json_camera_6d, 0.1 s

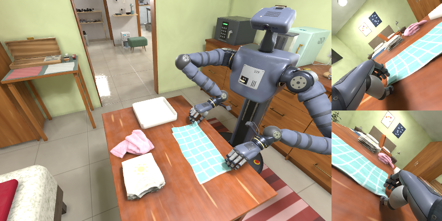R 184 69 996, -37 82 43, -85 -11 -52, 28, tips 15 25 125, 21 68 125, 4 69 125, -13 69 122, -28 70 109. L 308 245 759, -37 83 42, 85 12 52, 28, tips 15 -25 124, 21 -68 125, 4 -68 125, -13 -69 122, -28 -71 109. Base. Camera 679, 0 -80 -60
{"right": {"position": [0.184, 0.069, 0.996], "rotation": [0.379, 0.555, -0.740, -0.846, -0.115, -0.520], "gripper": 0.028, "thumb": [0.015, 0.025, 0.125], "index": [0.021, 0.068, 0.125], "middle": [0.004, 0.069, 0.125], "ring": [-0.013, 0.069, 0.122], "little": [-0.028, 0.070, 0.109]}, "left": {"position": [0.308, 0.245, 0.759], "rotation": [-0.379, -0.552, 0.743, 0.847, 0.116, 0.519], "gripper": 0.028, "thumb": [0.015, -0.025, 0.124], "index": [0.021, -0.068, 0.125], "middle": [0.004, -0.068, 0.125], "ring": [-0.013, -0.069, 0.122], "little": [-0.028, -0.071, 0.109]}, "base": [0.000, 0.000, 0.000]}

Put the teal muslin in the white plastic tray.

{"right": {"position": [0.197, 0.060, 0.996], "rotation": [0.380, 0.559, -0.737, -0.864, -0.070, -0.498], "gripper": 0.029, "thumb": [0.015, 0.025, 0.125], "index": [0.021, 0.068, 0.125], "middle": [0.004, 0.069, 0.125], "ring": [-0.013, 0.069, 0.122], "little": [-0.028, 0.070, 0.109]}, "left": {"position": [0.321, 0.235, 0.759], "rotation": [-0.379, -0.555, 0.740, 0.865, 0.071, 0.497], "gripper": 0.029, "thumb": [0.015, -0.025, 0.124], "index": [0.021, -0.068, 0.125], "middle": [0.004, -0.069, 0.125], "ring": [-0.012, -0.069, 0.122], "little": [-0.027, -0.070, 0.109]}, "base": [0.000, 0.000, 0.000]}
